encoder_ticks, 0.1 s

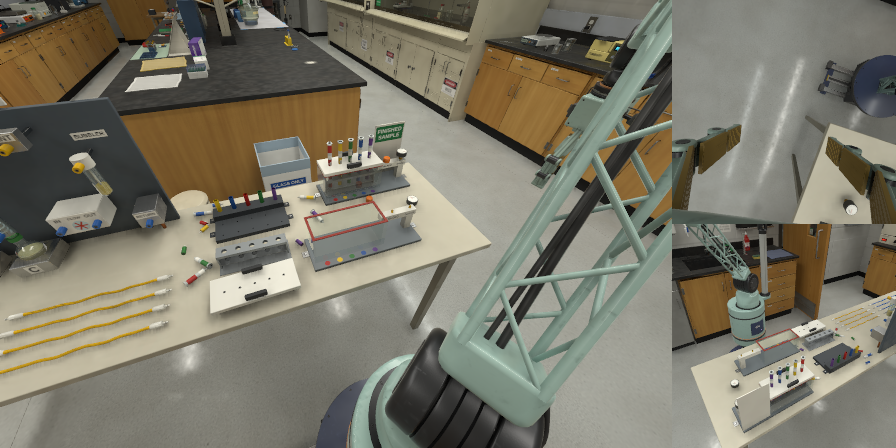R joints 71 34 92 0 54 -71, 294 -764 216, 0 0 -100, -1 100 0, 155. Torso joints 11. Base. Camera 50 170 682, 61 -35 -71, -50 -87 0
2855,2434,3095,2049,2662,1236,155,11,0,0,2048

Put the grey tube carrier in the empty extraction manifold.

2829,2393,3144,2049,2654,1245,115,11,0,0,2048
